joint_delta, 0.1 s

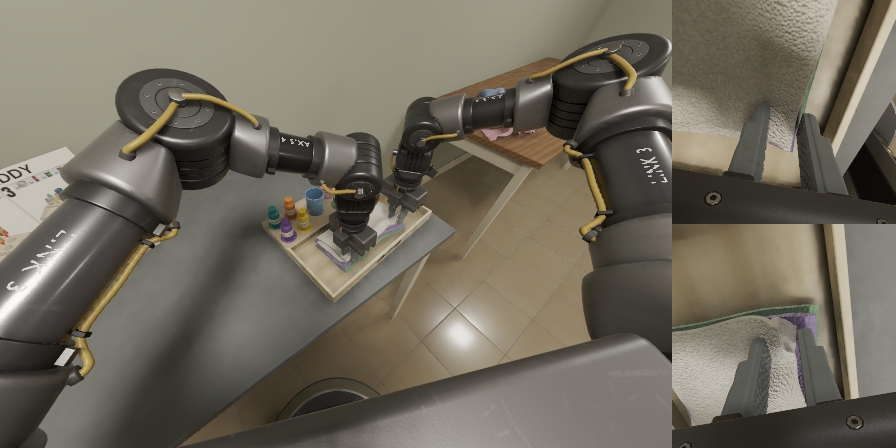R joints 109 32 -126 98 -63 12 33, 548 -283 57, 0 -1 -100, -85 -52 0, 22. L joints 105 -20 -113 81 -65 18 133, 446 -117 57, 0 0 -100, -86 -52 0, 22. Torso joints 662. Base. Head -11 49. Camera 127 -15 556, 65 -13 -75, -20 -98 0

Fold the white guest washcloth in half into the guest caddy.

R507513501520496496505500 L504495509508495499512500
